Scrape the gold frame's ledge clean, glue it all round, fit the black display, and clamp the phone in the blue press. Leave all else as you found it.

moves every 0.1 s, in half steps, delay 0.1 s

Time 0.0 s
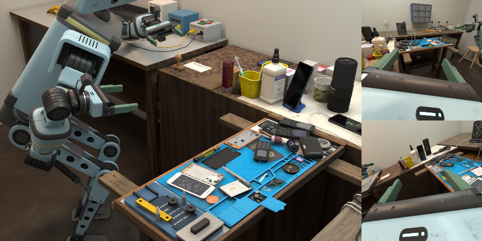C528 R460639545587512547546510412110e383696553 L485640690541507409410521462110e431665804

hold
R500496500 L500496500
R498486499e494484499 L498486499e501508489
R498472499e489468499 L498470499e500508482
R500460500e487458498 L500458500e499496479
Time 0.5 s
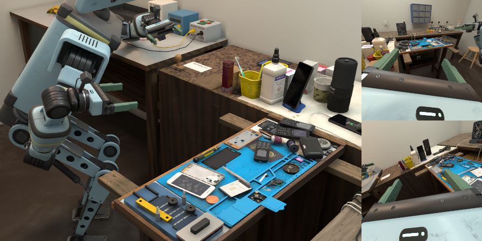C528 R460637545587512547546510412110e383695552 L485638690540507409410521462110e431666803

R500450500e490452493 L500450500e503486481
R500446500500500500500e494450490 L500446500e504480482
R500448500e495452491 L500448500501500498500e503476486
R500454500e495456496 L500454500e499472488
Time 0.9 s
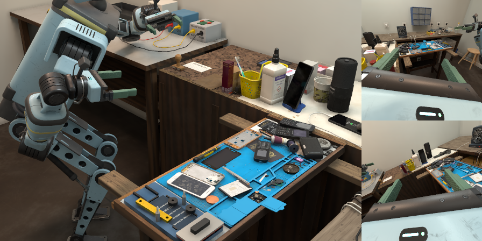C528 R460626545587511547546510412110e381684551 L485626690541507409410521462110e432663798

R500456500e495458496 L500456500e498470490
R500456500e497458496 L500456500e500470491
R500458500e496460498 L500458500e498470490
R500456500e497458496 L500456500e498468490
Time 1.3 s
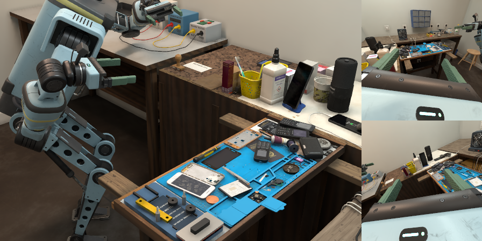C528 R460616545587511547546510412110e380675550 L485617690541507409410522462110e432657796

R500456500e497458496 L500456500e498468490
R500456500e497458496 L502458501e499470488
R500460500e496460498 L502460501e497472488
R502466501e496464503 L500468500499500502500e492474489
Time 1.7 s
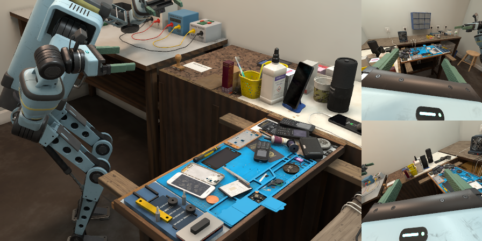C528 R460607545587511547546510412110e380665549 L485607690541507409410522462110e432650794

R502480501e494472508 L501482498e487482489
Le491496491
L502500501
hold
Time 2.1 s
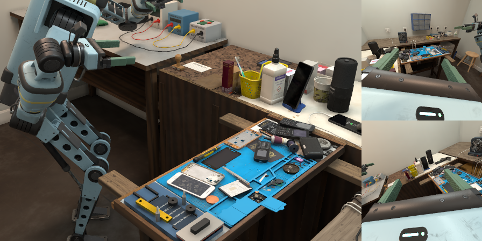C528 R460604545587512547546510412110e379660550 L485604690540507409410521462110e430646792

hold
hold
B501500499
B506497493
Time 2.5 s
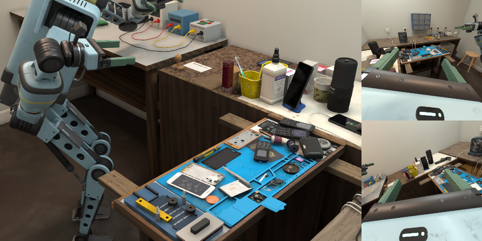C528 R460603545587511547546510412110e379660550 L485604690540507409410521462110e430647791

L500500500 B515492482
B525486468
B534480456
B542475447
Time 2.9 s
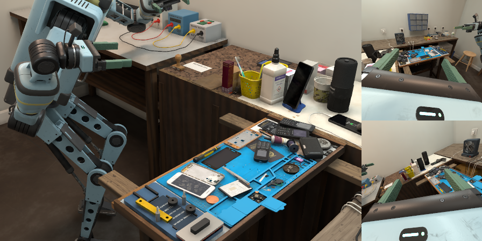C528 R459603537590511541540510409110e379660548 L494604679534507406408521468110e442646786

B549471439
B553468432
B555466429
B557464427
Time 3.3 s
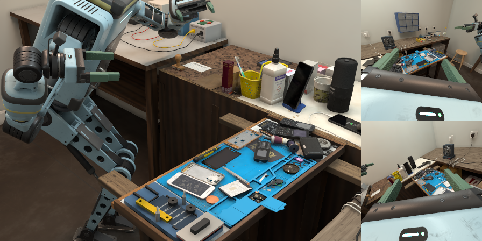C528 R456603513597511524522510403110e378660539 L517604646516507402403521486110e483646763

B556465428
B554467430
B549470436
B543474444
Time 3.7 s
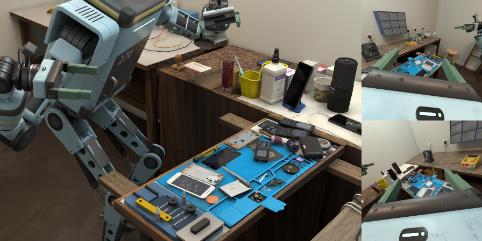C528 R446603486599512503501510401110e376660529 L534604604495507400402521507110e526646725

B537478453
B529483463
B519489475
R498498504 B509495488
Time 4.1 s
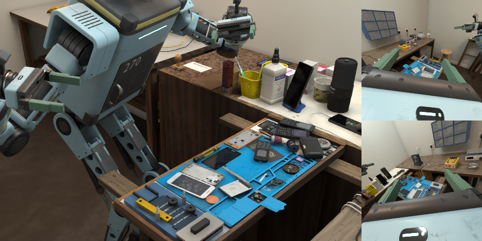C528 R437604471599512490488510401110e372660522 L539604576482508402404521520110e549646694

hold
hold
hold
hold
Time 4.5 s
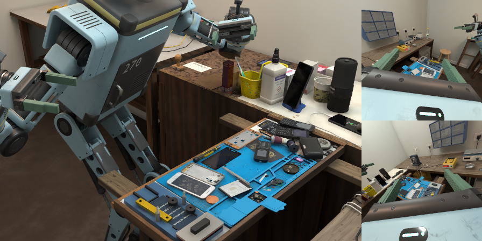C528 R435603471599511488487510401110e372660521 L539604575481507402404521520110e552646690

hold
hold
hold
hold
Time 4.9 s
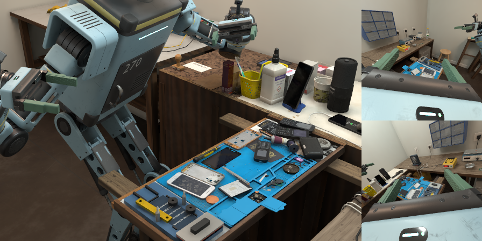C528 R436603471599511488487510401110e372660521 L539604575481507402404521520110e552646690

L497500501501500503500
L495502502500502504500
L494502504501504507500
L491502505501506512500
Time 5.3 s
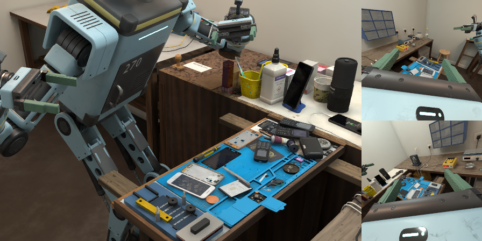C528 R436603471599511488487510401110e372660521 L538604575480507402404519521110e552647690

L488502505502506514500e498496508
L486502506503508517500e498494513
L482502509502510519500e497496512
L481502511502510523500e496500513
